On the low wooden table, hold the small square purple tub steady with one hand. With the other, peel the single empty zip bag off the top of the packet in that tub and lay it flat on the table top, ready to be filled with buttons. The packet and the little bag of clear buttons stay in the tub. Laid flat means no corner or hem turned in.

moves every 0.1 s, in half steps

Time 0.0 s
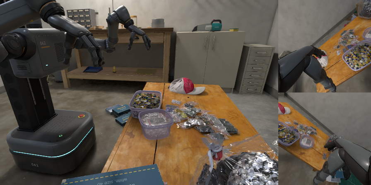C522 R457525376499600500598501481096t517487622i529606624m506607625r482607621e357518351 L500527499500600500402500519096t517513622i529394623m506393625r482393621e442530570

hold
Lt500501499i500498499
Lt500508497i501491496m500495498r500498499
Lt500516492i502484491m500490494r499492495
Lt500520488i502479485m500481487r498485490
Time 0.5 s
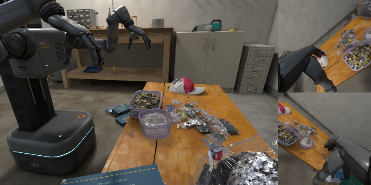C522 R457525376499600500598500481096t517487622i529606624m506607625r482607621e357518351 L500527499500600500402500519096t517520619i530388621m506389623r482391620e442530570

Lt500517488i502483487m500481486r498483488
Lt500510491
Li501495494m500493494r499492494
Lr499494495
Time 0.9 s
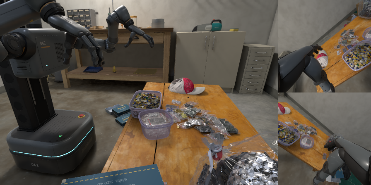C522 R457525376499600500598500481096t517487622i529606624m506607625r482607621e357518351 L500527499500600500402500519096t517536607i532371608m506370609r480374608e442530570

hold
Rm500498500
Rm500481499r501490501 Lr500499499
Rm500456486r504458495
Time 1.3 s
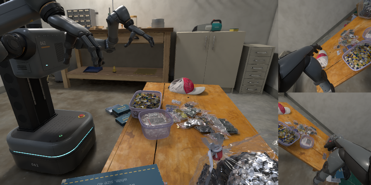C522 R457525376499600500598501481096t517487622i529606624m506602625r482605621e357518351 L500527499500600500402500519096t517537606i532371606m506369608r480370604e442530570

Ri500499500m500444464r505436468
Rm500457457r504447448
Rm500480468r501474453
hold
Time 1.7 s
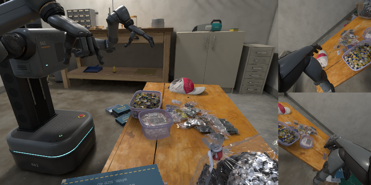C522 R457525376499600500598500481071t517487622i529605624m506545583r487540575e357518351 L500527499500600500402500519096t517537606i532371606m506369608r480369604e442530570

Rm500498493r500500492
Rm500499495r500500497
R509506502501496498500 L503506484497498500500
R523516504500492497500 L506514460492496501500
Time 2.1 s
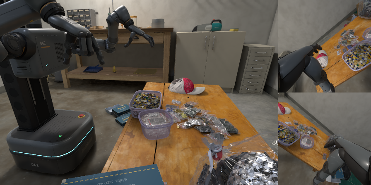C522 R457525376500600500598500482071t517487622i529605624m506543576r487540567e358519351 L501528498500600499402500518096t517537606i532371606m506369608r480369604e442530570

R539526504500488494500 L509524434486492501500
R550534506501484493500 L512530413482490500500
R556538509502480491500 L514534401480488499500
R559540508501480490500 L514536398477488499500
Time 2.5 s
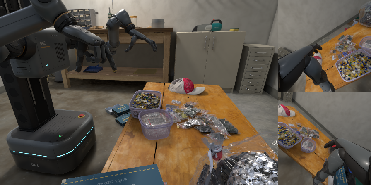C522 R466531377503600501600497491071t517487622i529605624m506543575r487540567e362521351 L503533484500599489401502513096t517537606i532371606m506369608r480369604e446535559

R559540508501480490500 L512536400477488499500
R557540510501480490500 L512536400477490499500
R556540509501480490500 L512536400477490499500
R556540509501480490500 L512536400477488499500
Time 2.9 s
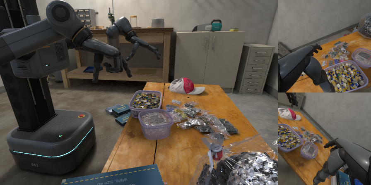C522 R480540379510599503599490508071t517487622i529605624m506543575r487540567e370528353 L507541459502596471400503503096t517537606i532371606m506369608r480369604e449540546

R557538507501482490500 L514536401477488499500e503518439
R556540509502482491500 L513536403477488499500e500516439
R556544509502482491500 L513538403477488499500e495516435
R553544509501484490500 L511542401479490500500
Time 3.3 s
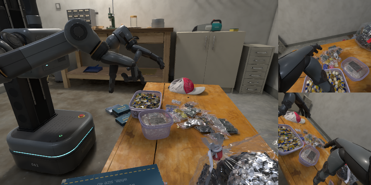C522 R491548381515599505597484520071t517487622i529605624m506543575r487540567e378534356 L510548440505591458400503494096t517537606i532371606m506369608r480369604e449544532

R552546508499484492500 L513546403480490499500
R549548508501484493500 L513548405480490499500
R547552506501486493500 L513552408482490500500e485506434
R544554507500490494500 L512558410483490498500e491490440
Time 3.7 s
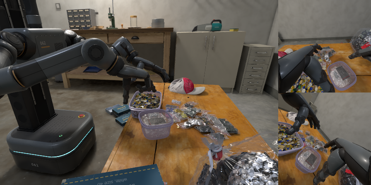C522 R503560383520598508592479532071t517487622i529605624m506543575r487540567e386540361 L513559416509583445401501486096t517537606i532371606m506369608r480369604e446546516

R537550506500492494500 L511554423486492498500e489488443
R530542505501492496500 L510544437489494498500e483494446
R521530503500494497500 L508532454490496499500
R516520503500496497500 L506526468493496499500
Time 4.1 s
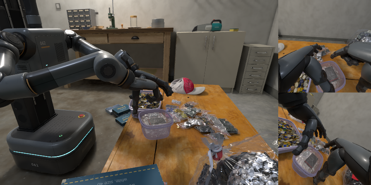C522 R510569384522597510589476538071t517487622i529605624m506543575r487540567e391543365 L515569401512578438402500481096t517537606i532371606m506369608r480369604e443544505

R509512502 L504514483
L501506493
hold
L500500500
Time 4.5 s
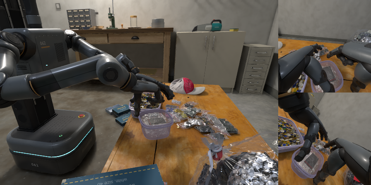C522 R511571385523597510589475538071t517487622i529605624m506543575r487540567e392544365 L516571399513577437402500480096t517537606i532371606m506369608r480369604e442544502

hold
R501506498 L504508501
R500516500 L512524505
R502528501 L513546506
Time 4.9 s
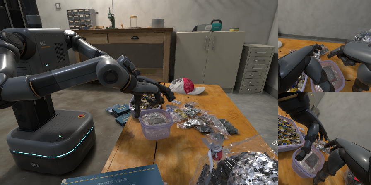C522 R511573385523597510589475538071t517487622i529605624m506543575r487540567e392545366 L518575399513577437402500480096t517537606i532371606m506369608r480369604e441544502

R500536500 L512560505
R500536500 L507560504
R500530500 L503552503
R502522501 L502538501e494504498
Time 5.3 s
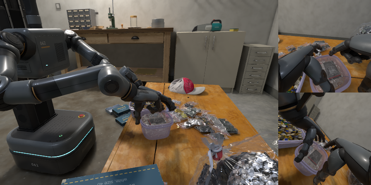C522 R512579384523597510589475538071t517487622i529605624m506543575r487540567e391547367 L519586400513577437402500480096t517537606i532371606m506369608r480369604e438548500

R500516500 L500528500
R500508500 L500516500
R500502500
hold
Lt500497502i500503503m500503503r500504503
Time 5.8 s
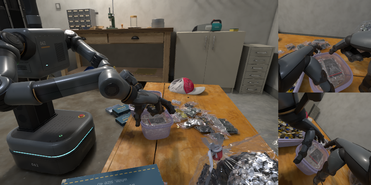C522 R512581385523597510589475538071t517487622i529605624m506543575r487540567e391548367 L519590400513577437402500480096t517537606i532371606m506369608r480369604e438548499

Lt500495503i499505504m500505504r501505504
Lm500505504r501505504
Lt500496504i499504504m500505504r500504504
R500500500 Lt500499502i500503503m500505504r500504504
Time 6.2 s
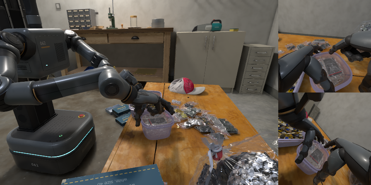C522 R512581385523597510589475538071t517487622i529605624m506543575r487540567e391548367 L519590400513577437402500480096t517532610i531376611m506375613r480375609e438548499

Lt500501499i500503503m500505504r500504504
Li499505504m500505504r501506504
Li499505504m500505504r501506504
Li499505504m500505504r501506504
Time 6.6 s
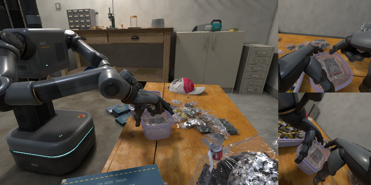C522 R512581385523597510589475538071t517487622i529605624m506543575r487540567e391548367 L519590400513577437402500480096t517534608i531381616m506381618r481382614e438548499

Li499506504m500505503r501505503
Li499506504m500505503r501505503
Li500502501m500505503r500505503
Lm500505503
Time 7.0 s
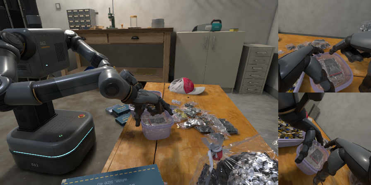C522 R512581385523597510589475538071t517487622i529605624m506543575r487540567e391548367 L519589400513577437402500480096t517534608i530385618m506387621r481388618e438548499

Lm500505503r500504503
Lt500498502i500505503m500500499r500504502
Lt499495504i499507503m500501499
Lt499492505i499508503m500502499r500502501
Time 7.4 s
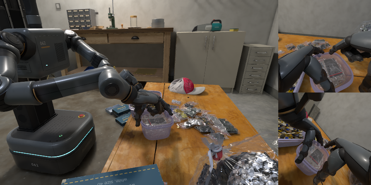C522 R512581385523597510589475538071t517487622i529605624m506543575r487540567e391548367 L519589400513577437402500480096t517532610i530387619m506388621r482392620e438548499

hold
Lt499493504i500507503m500503501r500502501
Lt499496503i500505503
hold
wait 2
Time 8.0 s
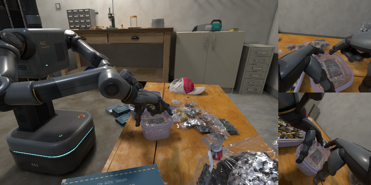C522 R512581385523597510589475538071t517487622i529605624m506543575r487540567e391548367 L519589400513577437402500480096t517532611i530386620m506388622r482394621e438548499

R500524497
R500546494500502500500
R501550496
R501534498
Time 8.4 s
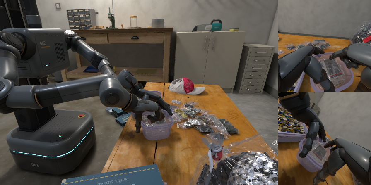C522 R512589384523597510589475538071t517487622i529605624m506543575r487540567e391550368 L519589400513577437402500480096t517532611i530386620m506388622r482394621e438548499

R500522500
R498514499
Lt499497501i500505502
R497502500 Lt499494503i499507502m500503501
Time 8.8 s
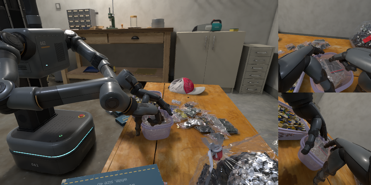C522 R512592384523597510589475538071t517487622i529605623m506543575r487540567e391552369 L519589400513577437402500480096t517532610i530387620m506389622r482393621e438548499

R494500500
R491498498
R490498496
R490498496
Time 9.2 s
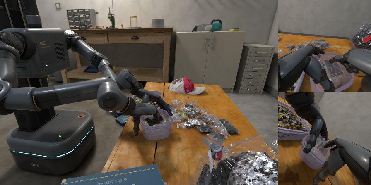C522 R510591383523597510589475538071t517487622i529605623m506543575r487540567e389552368 L519589400512577437402500480096t517532610i530388620m506389622r482394621e438548499

hold
hold
hold
hold
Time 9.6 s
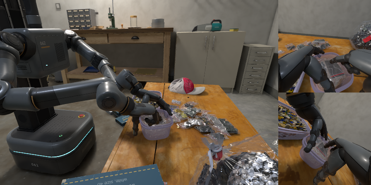C522 R509591383523597510589475538071t517487622i529605623m506543575r487540567e389552368 L519589400512577437402500480096t517532610i530388620m506389622r482394621e438548499

hold
hold
hold
hold
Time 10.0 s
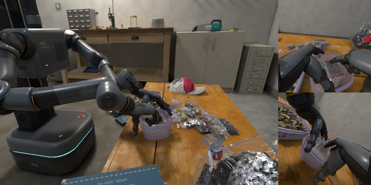C522 R509591383523597510589475538071t517487622i529605623m506543575r487540567e389552368 L519589400512577437402500480096t517532610i530388620m506390622r482394621e438548499

hold
hold
hold
hold
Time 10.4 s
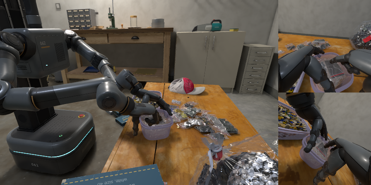C522 R509591383523597510589475538071t517487622i529605623m506543575r487540567e389552368 L519589400512577437402500480096t517532610i530388620m506390622r482394621e438548499

hold
hold
hold
hold
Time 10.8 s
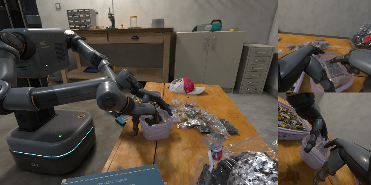C522 R509591383523597510589475538071t517487622i529605623m506543575r487540567e389552368 L519589400512577437402500480096t517532610i530388620m506390622r482394621e438548499

hold
hold
hold
hold
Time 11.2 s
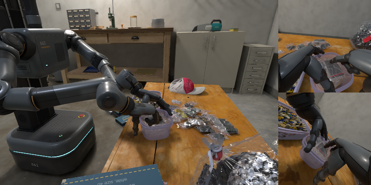C522 R509591383523597510589475538071t517487622i529605623m506543575r487540567e389552368 L519589400512577437402500480096t517532610i530388620m506390622r482394621e438548499

hold
hold
hold
hold
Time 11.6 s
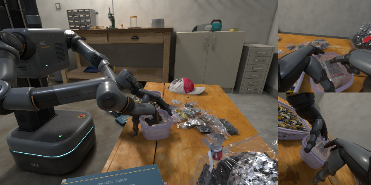C522 R509591383523597510589475538071t517487622i529605623m506543575r487540567e389552368 L519589400512577437402500480096t517532610i530388620m506390622r482394621e438548499

hold
hold
hold
hold
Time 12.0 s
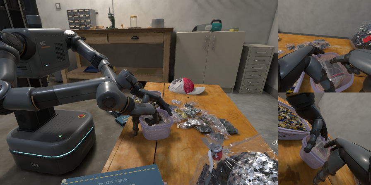C522 R509591383523597510589475538071t517487622i529605623m506543575r487540567e389552368 L519589400512577437402500480096t517532610i530388620m506390622r482394621e438548499

hold
hold
hold
hold
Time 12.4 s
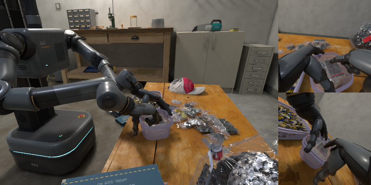C522 R509591383523597510589475538071t517487622i529605623m506543575r487540567e389552368 L519589400512577437402500480096t517532610i530388620m506390622r482394621e438548499

hold
hold
hold
hold
